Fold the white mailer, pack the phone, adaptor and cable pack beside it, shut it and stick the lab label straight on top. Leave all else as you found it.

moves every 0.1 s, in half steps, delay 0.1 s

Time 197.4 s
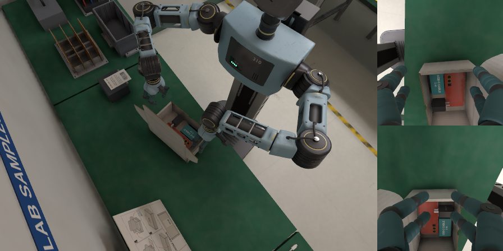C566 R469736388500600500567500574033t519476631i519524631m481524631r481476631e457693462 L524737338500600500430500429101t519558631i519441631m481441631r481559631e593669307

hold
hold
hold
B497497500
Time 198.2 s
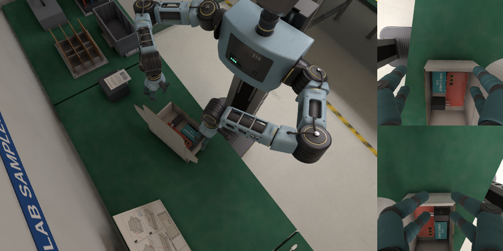C566 R469736396500600501567499574033t519476631i519524631m481524631r481476631e458693469 L525737345500600500434501425101t519558631i519441631m481441631r481559631e594669313

B460466500
L500502498 B464469500
B473477500
B484487500
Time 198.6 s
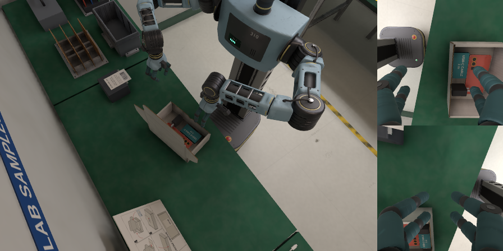C566 R470736420500600500567500574033t519476631i519524631m481524631r481476631e458693491 L525736370501600499433500425101t519558631i519441631m481441631r481559631e594669335

hold
hold
hold
hold
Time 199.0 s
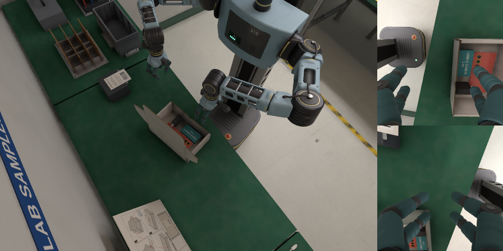C566 R470736421500600501567499574033t519476631i519524631m481524631r481476631e458693496 L526737371501600500433500425101t519558631i519441631m481441631r481559631e595669340

hold
hold
hold
hold
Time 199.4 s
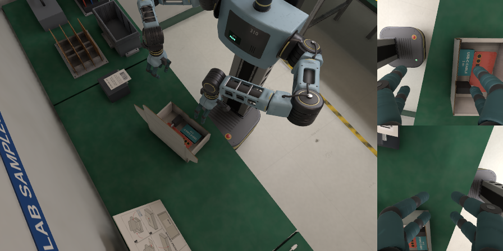C566 R470736422500600500567500574033t519476631i519524631m481524631r481476631e459693496 L526736372500600500433500425101t519558631i519441631m481441631r481559631e594669340

hold
hold
hold
R495474468493502497500t500502499i500497499m500496499r500504499 L506462490518494508500t500489500i500510500m500510500r500490500
R489450433486504493500t500511497i500484495m500483495r500517495 L509430475533488517500t500488500i500511500m500511500r500489500
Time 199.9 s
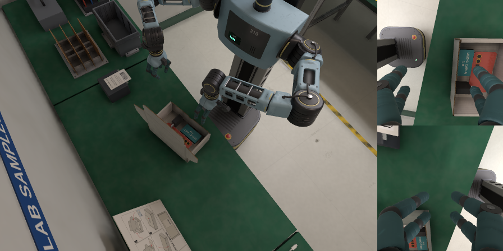C566 R470736422500600500567500574033t519476631i519524631m481524631r481476631e459693496 L526736372501600500433500425101t519558631i519441631m481441631r481559631e594669340

R484430405479506490500t500504500i500494499m500494499r500506499 L508418445532488522500t500488500i500511500m500511500r500489500
R485424397477508491500t500512497i500482494m500482494r500518494 L505430415517492521500t500488500i500511500m500511500r500489500
R483424397477508491500t500496502i500506503m500507503r500493503 L501442397504494518500t500488500i500511500m500511500r500489500
R479422398477508489500m500508503r500492503 L500448391498496517500t500488500i500511500m500511500r500489500
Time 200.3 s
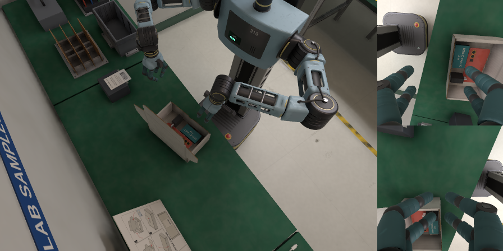C566 R467727409505600491569503572014t519483629i519514628m481513628r481487629e457693487 L526725364490598514437505422074t519544631i519453631m481453631r481547631e606670338

R479422398477508489500 L499450389495496515500t500488500i500511500m500511500r500489500
R477426399477508491500 L499450387493496516500t500488500i500511500m500511500r500489500
R459444403482506494500i500502500m500502500 L499452387493494516500t500489500i500512500m500512500r500488500
R436462410r500499500 L495454388493496516500t500495500i500512500m500512500r500488500
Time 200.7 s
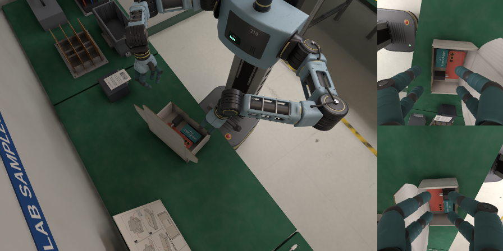C566 R464714391511597479573506568025t519479631i519520631m481520631r481480631e458690474 L525717346481597513439498421046t519528631i519466632m481466632r481534632e612670337

R419476414 L476462393494496512500t500497499i500505499m500505499r500495499
R417484423 L454474396t500486496i500519494m500520494r500481494
R439492446 L436482400t500496499i500507498m500507498r500493498
R465496473 L434486408t500490497i500518494m500518494r500482494
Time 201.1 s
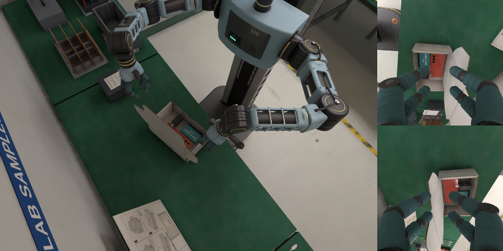C566 R452709376513596475574507567026t519479631i519521631m481521631r481479631e461685459 L522710327474596510441493420025t519519630i519478630m481478630r481522630e610670338

L453490439t500506502i500495502m500494502r500505502
L475494471t500506502i500493503r500507503
hold
hold
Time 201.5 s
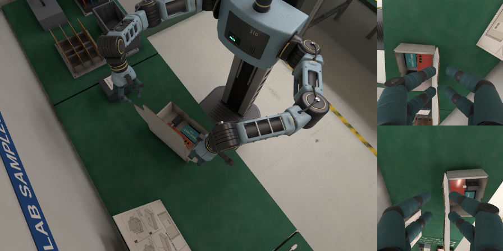C566 R447709372512596475574508567026t519479631i519521631m481521631r481479631e463683455 L513709315474596510441493420018t519518630i519484629m481484629r481516629e597669339

hold
hold
R513522493e500506500 L492522512498500500500e496502501
R524544486498500500500 L484546520498498502500
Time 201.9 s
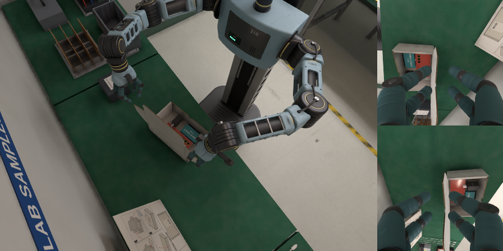C566 R447709372512596475574509567026t519479631i519521631m481521631r481479631e463683455 L513708314474596509441492419025t519521631i519479631m481479631r481521631e597669340

R529564483 L481566525
R526570486498502500500 L483570522
R519552492 L489552517
hold
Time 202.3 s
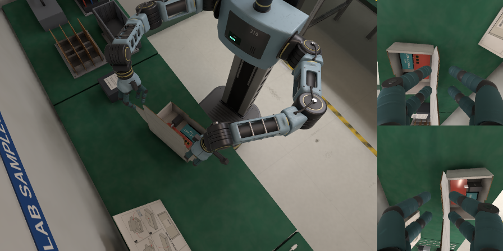C566 R451717370511596474574509567026t519479631i519521631m481521631r481479631e463687455 L510718317473596509442491419025t519521631i519479631m481479631r481521631e597672339

hold
hold
hold
hold
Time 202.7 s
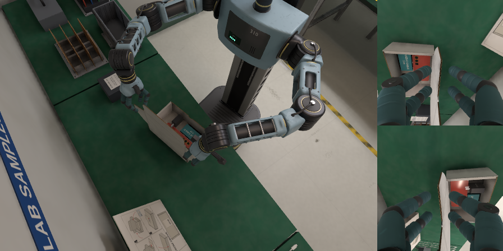C566 R452721369511596474574510566026t519479631i519521631m481521631r481479631e463689456 L509721319473596509442491419025t519521631i519479631m481479631r481521631e597673339

R502512500t500505500i500495500m500495500r500506500 L500512502t500495500i500505500m500504500r500495500
R504524499 L499524504
R504532501t500505500m500495500 L499532504t500495500i500505500m500504500r500495500
R504532501500502500500t500503499i500496499m500496499r500505498 L501530504500496500500i500503500m500504500r500497500
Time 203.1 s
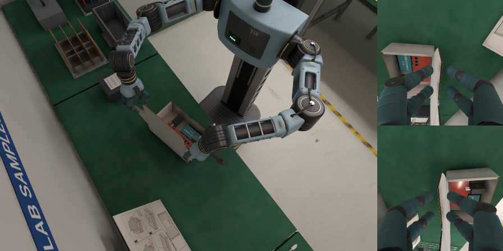C566 R452723369511596474574510566018t519483631i519517631m481517631r481484631e463690456 L509723319473596509442491419017t519517631i519483631m481482631r481517631e597674339

R505522505499518494500t500510496i500486495m500486495r500515494 L504522507504480501500t500495498i500508497m500507498r500492497
R508510508500538490500t500503499i500496499m500496499r500505499 L507510511511462502500t500499500i500501500m500502500r500499500
R511502512500552484500t500507498i500490496m500490496r500510496 L509502512515450503500
R513500511500558482500t500496502i500506503m500505502r500492503 L509500514519444502500m500499501
